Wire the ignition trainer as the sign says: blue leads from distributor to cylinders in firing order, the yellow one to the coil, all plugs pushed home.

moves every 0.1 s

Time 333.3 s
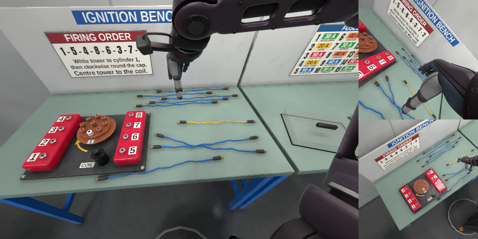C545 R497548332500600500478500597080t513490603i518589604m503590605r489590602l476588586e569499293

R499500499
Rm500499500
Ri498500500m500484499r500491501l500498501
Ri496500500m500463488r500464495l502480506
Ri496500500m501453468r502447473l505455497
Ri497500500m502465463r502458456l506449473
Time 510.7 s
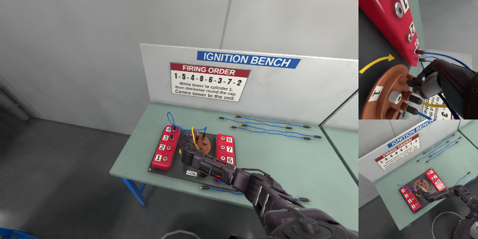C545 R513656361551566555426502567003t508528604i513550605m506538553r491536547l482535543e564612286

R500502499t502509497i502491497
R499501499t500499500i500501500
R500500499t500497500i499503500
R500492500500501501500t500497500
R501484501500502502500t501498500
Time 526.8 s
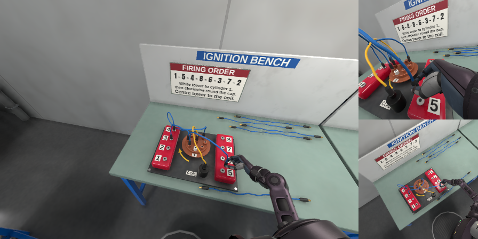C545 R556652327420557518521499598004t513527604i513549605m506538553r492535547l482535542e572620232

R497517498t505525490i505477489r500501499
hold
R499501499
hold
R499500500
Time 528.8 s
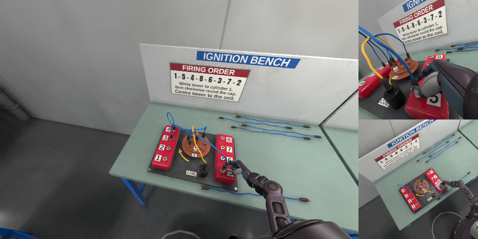C545 R556660327417551521521495598003t515527604i513549605m506538553r492536547l482535542e567622235

R499508500t502531484
R498509500i507470482
Ri506469482
hold
hold
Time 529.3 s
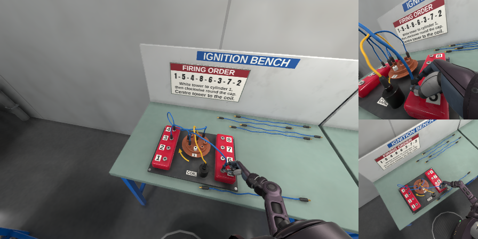C545 R556662327416551521521495598003t516528604i514549605m506538553r492536547l482535542e567623236

R499502500t500516494i503483493
R499501501t499500500i499500500
Rt500498500i499502500
R498499501499500499500t499498500i497502500
R498490500495502494500
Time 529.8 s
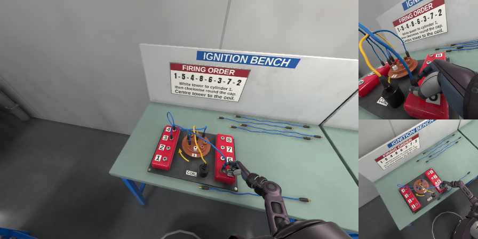C545 R556662327417552520521496598007t516525604i513552606m506538553r492536547l482535542e567623235

R497482500492503489500
R497483499494503490500
hold
Rt499501500i500501500m500500502r500500501l500500502
Rt498500500m500499506r500498505l500499503
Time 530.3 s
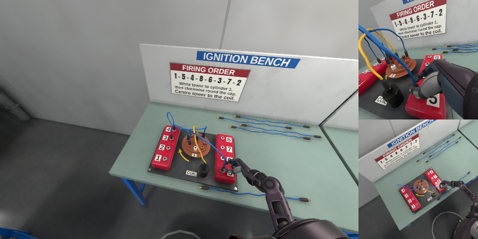C545 R555657326424562519524500597007t515525604i513553606m506538554r492536547l482535543e571620231

Rm500499504r500499504l501498505
R499499500t498500500m499499506r500499506l500499503
R498498500l501498503
Rt499504501i501494500m499500505r500499504l500499503
R498501500
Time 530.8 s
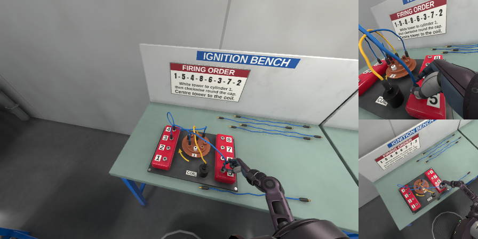C545 R555656326424562519524500597004t513526605i513551606m505536562r492534555l482532549e571620231

R498503500t500505500i501493499
R499504500t500506499i501493499
R500504500500500501500t500505499i500495499
R501503500500500503500t500510497i501490497m501500498r500500498l500501499
R500503500500500504500t500516494i502485493m501500497l501500498
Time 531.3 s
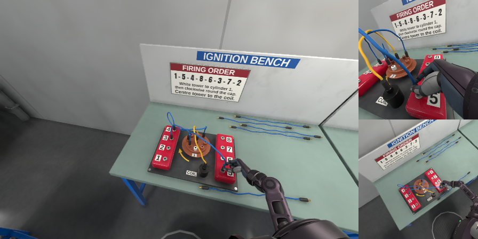C545 R556657327422559519524500597001t514528605i514547606m505536562r492534555l482533549e571620232

R500503500t500517494i502484493r500500497l501501498
Rt501518494i503483493m500500497l501501498
Rm500500497r500500498l500500498
Rr500500498l500500498
Rt500521492i502480491m500500497r500500498l500500498
R499504501498500501500t501530485i503471483r500500498
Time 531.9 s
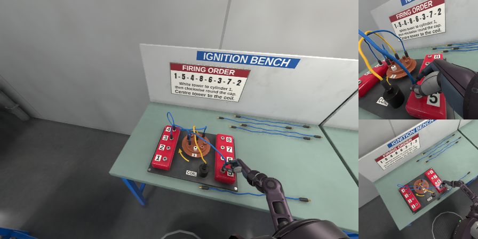C545 R556657327421558519524501597000t515529605i516546606m506537557r492533551l482533546e571620232

R500508502496500502500t503534482i505468480m500500497r500500498l500501498
R500513501i506468479r500501498
R499518499m500501498
R498518498498499500500i506467479r500501499l500501499
hold
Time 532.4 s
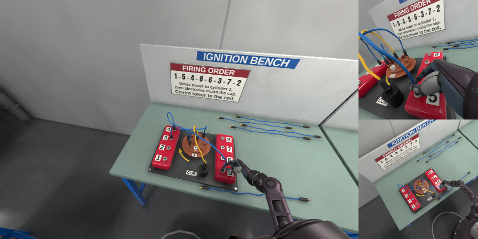C545 R557659328419556518524503597000t517529605i515546606m506537553r492534548l482535543e571621235

R497510499
R497507500i505468480r499501499
R497503500t499526488i503476487m500500502r499500501l500500501
R498500500t497511496i500492496m500499506r500498503l501497503
R502498499t496492499i498512499m500499507r500499505l501498506
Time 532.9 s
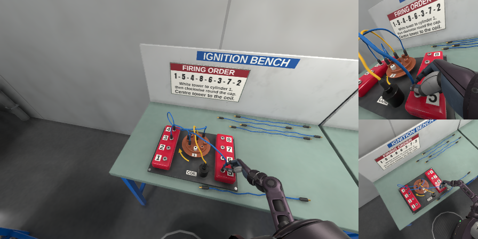C545 R556659327419556517524505597000t515528605i515546605m506537556r491534549l482534544e571620234

R509497498t497490499i498515499m500500505l500499503
R517495496t497489499i498516500m500500504r500500503l500500502
R520494496t499494500i499507501l500500502
R513495497t500499500i500501500r500500502
Ri500498500
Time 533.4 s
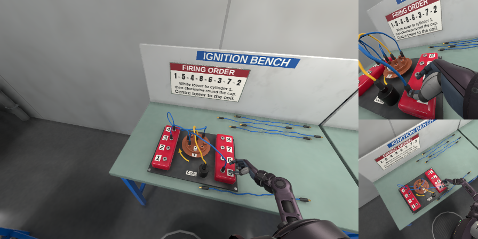C545 R563657325419557517524505597018t512518604i512561605m506536562r492533554l482533549e575618233

Rr500500501l500500501
R499500500r500500501
hold
R504495504500501498500
R512485512499502495500
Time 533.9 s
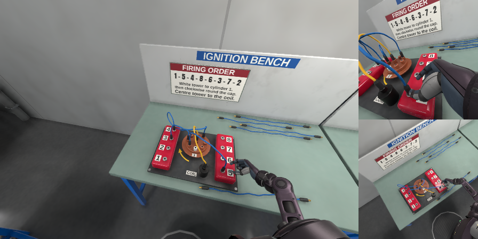C545 R564656326420557517524505597016t512519604i512560605m506536562r492534555l482533550e575618233

R516478525498503491500
R514478538496504487500
R508483545497505485500
R504488545500507485500
R502493534501506488500
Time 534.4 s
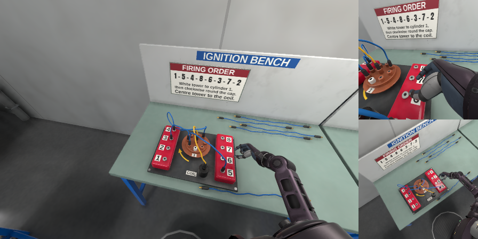C545 R570648343434573520532503595016t512519604i512560605m506536562r492534555l482533550e582614245

R500496517
hold
hold
hold
hold
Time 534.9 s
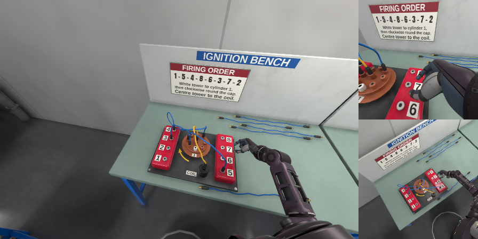C545 R571647347439576522535500594016t512519604i512560605m506536562r492534555l482533550e582615249

hold
B500498501
B500493503
B501486505
B501478508
B501471511
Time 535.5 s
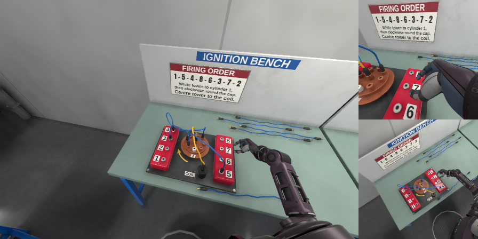C545 R571647347439576522535500594016t512519604i512560605m506536562r492534555l482533550e583615249

B502464514
B503458516
B503452518
B503448519
B503445520
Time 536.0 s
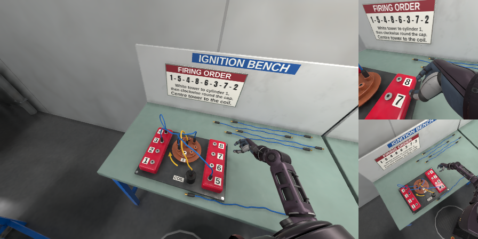C545 R571647347439576522535500594016t512519604i512560605m506536562r492534555l482533550e583614249

B503443521
B503441523
B504440523
B504441522
B504442522
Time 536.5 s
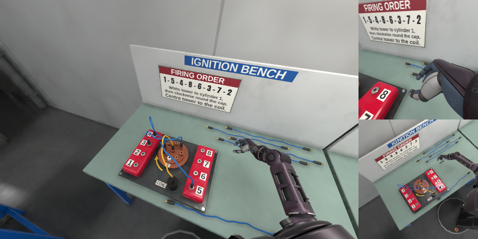C545 R571647347439576522535500594016t512519604i512560605m506536562r492534555l482533550e582615249

R498500500 B503444521
B503448520
B503452518
B502457516
B502463514
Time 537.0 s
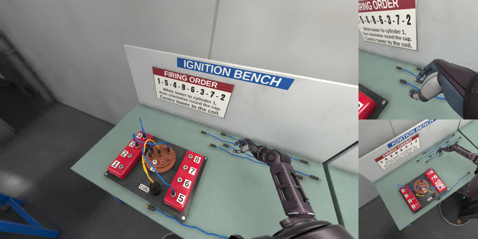C545 R570648347439576522535500594016t512519604i512560605m506536562r492534555l482533550e581615249

B502469512
B501476509
B500484506
B500491503
hold
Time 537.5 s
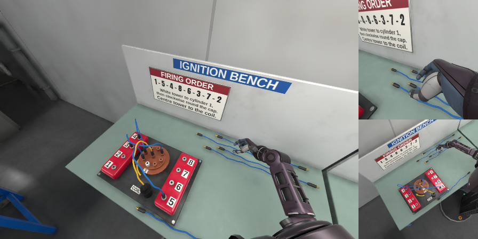C545 R570648347439576522535500594016t512519604i512560605m506536562r492534555l482533550e581615249

hold
hold
hold
hold
hold
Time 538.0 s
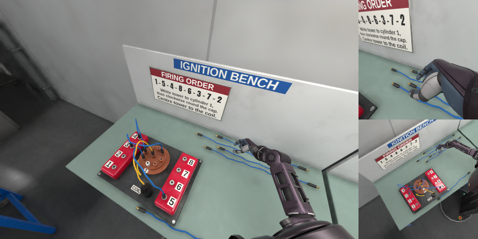C545 R571648347439576522535500594016t512519604i512560605m506536562r492534555l482533550e582615249

hold
hold
R489508508501503501500
R479518517502506501500
R472530525502506501500
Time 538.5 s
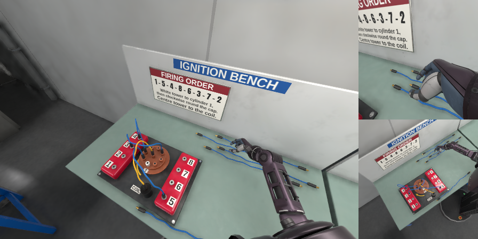C545 R566652352439575526539499592016t512519604i512560605m506536562r492534555l482533550e578617251

R471537528501506500500
R473541528500506500500
R476540525500505500500
R481533518500504501500
R486525511
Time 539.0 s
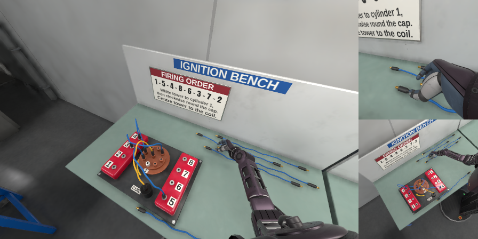C545 R555669363440574531546500589016t512519604i512560605m506536562r492534556l482533550e564622263

R492514505
R497505501500501499500
hold
hold
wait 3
R500499499
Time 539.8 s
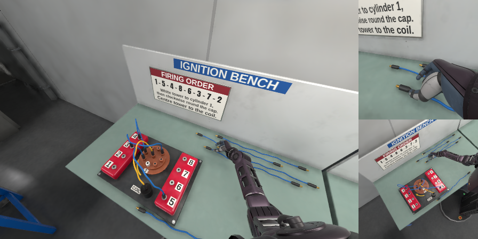C545 R554673364441574532547500588016t512519604i512560605m506536562r492534556l482533550e562622266

hold
hold
hold
R490506504t500499500
R483513508500499500500t501506499i501494499m500500499r500500499l500500499
R481517509t500502500i500498500m499500500r500501500l501500500
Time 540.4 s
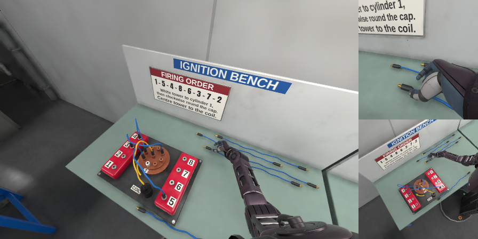C545 R551675366441574531547500588015t513520604i513559605m506536562r492534555l482533550e560622268

R486518508t501508499i501492499m500500499r500500499l500500499
R491516504t500498501i500502501m500500501r500500501l500500501
R495513502t500507498i501493498m500500499r500500499l500500499
R497507500t499496501i499503501m500500501r500500501l500500501
R499502500
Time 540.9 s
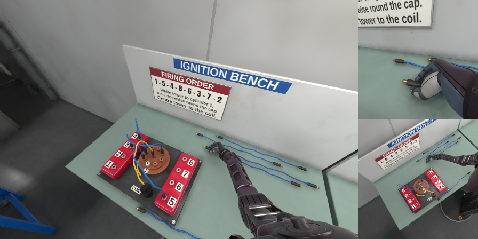C545 R547682368441574531546500589007t513525603i513553604m505536562r492534555l482533550e557620274

hold
Rt499504500i500495500
R499500499
Rt500505500i501493500
Rt500504500i501494500
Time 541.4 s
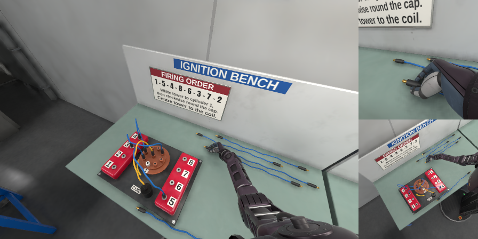C545 R547682368441574531546500589006t513526604i513552606m506536562r492534556l482533551e557620274

Rt500503499i501495498
Rt501513496i502487495m500500498r500500498l501500498
Rt501521492i503480491m500500497
Rt501519493i503483493r500500497l501500498
Rt500510496i499490496m500500497l501500498
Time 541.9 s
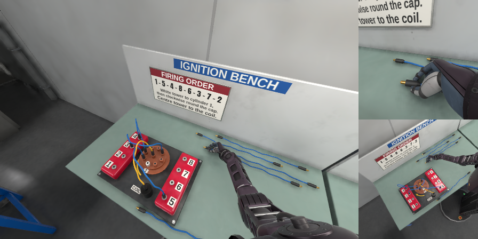C545 R547682368441574531546500589003t513527604i519549605m506536560r492534554l483533549e557620274

Rt501513496i497487495m500500497r500500498
Rt501511497i499489496r500500498l500500498
Rm500500497r500500498l500500498
Rr500500498l500500498
Rm500500497r500500498l500500498
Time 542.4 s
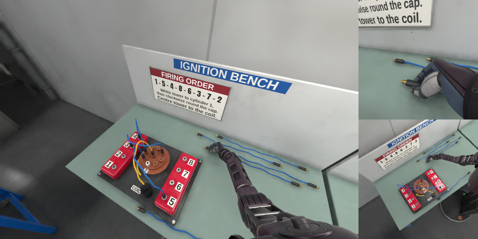C545 R547682368441574531546500589004t513527604i514550605m506536555r492533550l482533545e557620274

Rr500500498
Rm500501498r500501498l500501498
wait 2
R496488498502497499500
R493477496504494497500r499501499l500501499
R489471494507491495500
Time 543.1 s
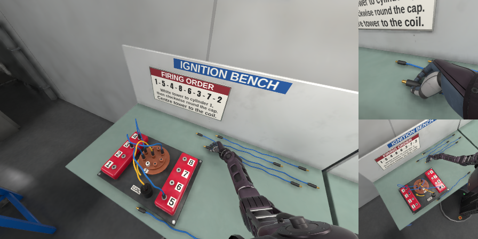C546 R546678367441575531543497590004t513527604i514550605m506537553r492535548l482534543e558621271

R486473491510488493500t501514496i501486495
R483477490512485492500t501513496i501487495r500501499
R482481489512484492500t501515495i502485494
R482484489512485491500t502518494i503483493
R481485488512485491500t502520493i503481492
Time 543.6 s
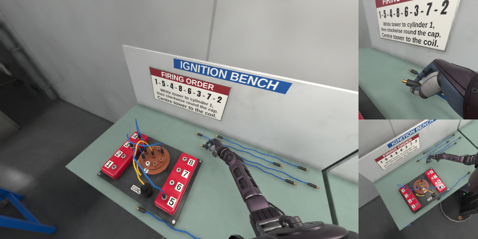C545 R539668363444577531519476595004t513527604i513550605m506537553r491536547l482535542e564621264

R480486487512486490500t501513496i502488496
R480486486511486490500t501511497i499489496
R479485484511486490500t504510497i495489496
R479485483511486489500t505511497i499489496
R478485481511487488500
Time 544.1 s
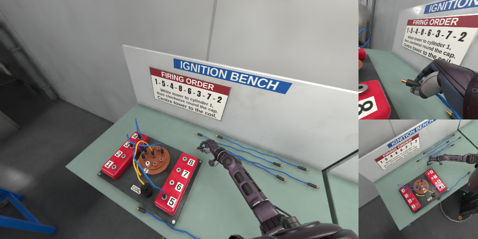C545 R529661356450580534491457590004t513526605i513550605m506537553r491536547l482535542e570620258

R478485480511488487500t502512496
R477484479511488487500
R476484480511488487500
R476485480510488487500
R477486480510489486500
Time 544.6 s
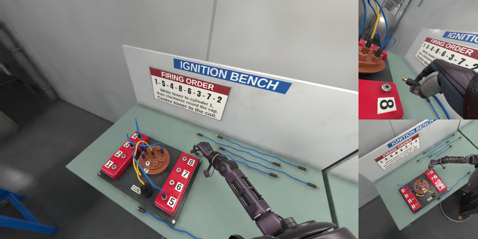C545 R519654346461583540463447576004t514526604i513550605m506537553r491536547l482535542e570621251

R478487481510489486500e494504488
R478488482510488486500t499512496
R478489483509488486500
R478491485509488486500
R478492486509488486500
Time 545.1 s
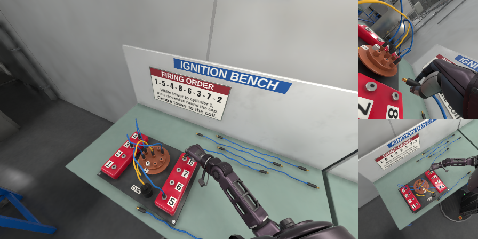C545 R509648338473584547437448557004t514526604i513550605m506537553r491536547l482535542e568622247

R479492488510487486500
R479493489509487487500
R478494490509487487500
R477495491509487487500
R476496493509486487500
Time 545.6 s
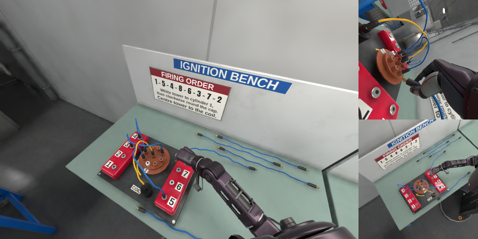C545 R499645333481581556416457533004t514526604i513550605m506537553r491536547l482535542e568622250

R475498494509486487500
R474498495509486487500
R472499496509486487500
R471500498509486487500
R469501499509486488500
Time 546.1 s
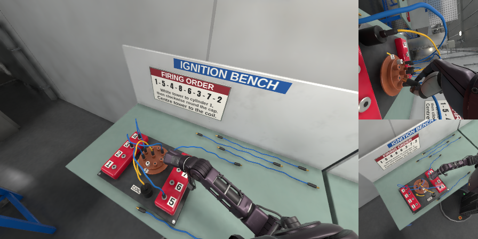C545 R488644331484576563404472509004t514526604i513550605m506537553r491536547l482535542e565622260

R467503500509486488500t498511496e483500522
R466505501509485488500e480500523
R466508501509486489500t499513496i502487495
R471513501507488491500t500515495i503485494
R479515501505492494500t500513496i502487495
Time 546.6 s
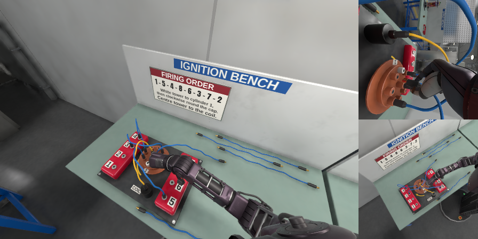C545 R471647332482568571402494481004t512526604i513549605m506537553r491536547l482535542e556622270

R489511501t500512496i502489496
R496505500501498499500
hold
hold
hold
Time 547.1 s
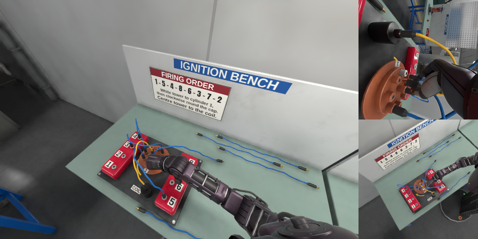C545 R469650332481567572403497477004t512526604i514550605m506537553r491536547l482535542e554622272

hold
hold
R499503498505500499500
R498506498509500499500
R498506498
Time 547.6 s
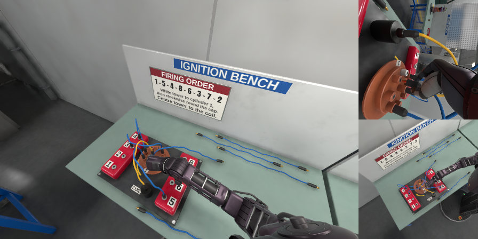C545 R469651332481563575403499477004t512526604i514550605m506537553r491536547l482535542e554623270

R498505499
R499503500
R499503500
R499503499
R499503499
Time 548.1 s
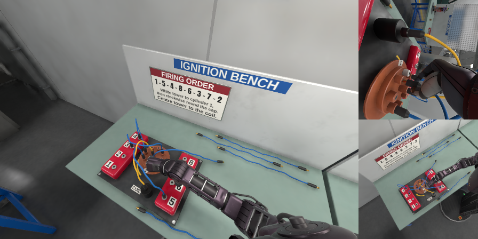C545 R468653332481561577403499477004t512526604i514550605m506537553r491536547l482535542e554623269

hold
hold
hold
R500504500t502515496i502486495
R501506500t502517494i502484493
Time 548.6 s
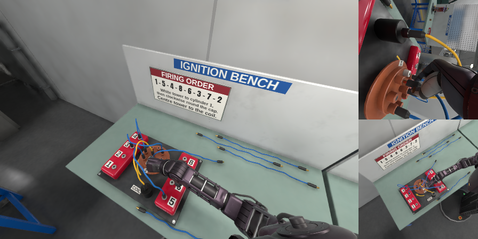C545 R468654332481561577403499477004t511526604i513550605m506537553r491536547l482535542e554623269

R502508500t503520493i503481492
R502509500500500499500t504523491i504477490
R501509501t505526489i504474487
Rt507528487i502471484
Rt508530485i504468481
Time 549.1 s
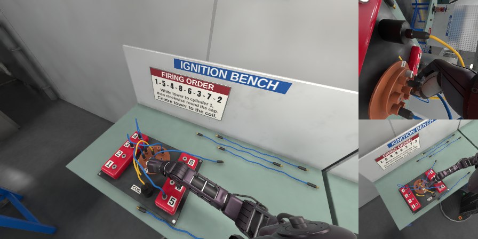C545 R469656332481561577403499477003t509528604i514550605m506537553r491536547l482535542e554623269

Rt509530485
Ri506469482
Rt510530485
hold
hold
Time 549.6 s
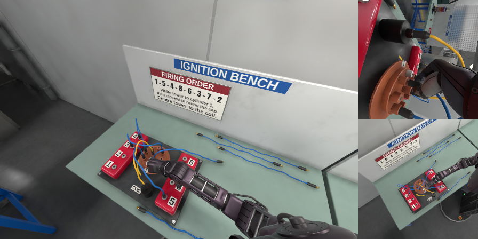C545 R469656332481561577403499477002t509528604i514550605m506537553r491536547l482535542e554623269

hold
hold
hold
hold
hold
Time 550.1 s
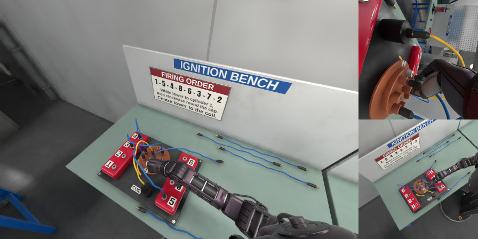C545 R469656332481561577403499477003t510528604i513550605m506537553r491536547l482535542e554623269

Rt510531484
hold
hold
R500502500t506517494i503483493
R499501499t499500500i500499500
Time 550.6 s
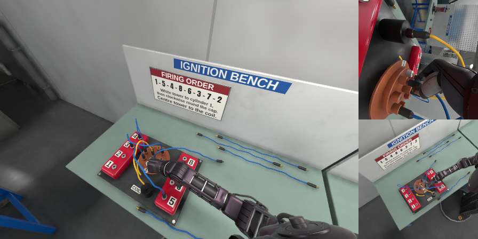C545 R469656332481561577403499477003t510528604i514550605m506537553r491536547l482535542e554623269

Rt499498500i499502500
R499500500t500497500i499503500
R498491501496500499500
R497483501493500498500
R498485501494500498500
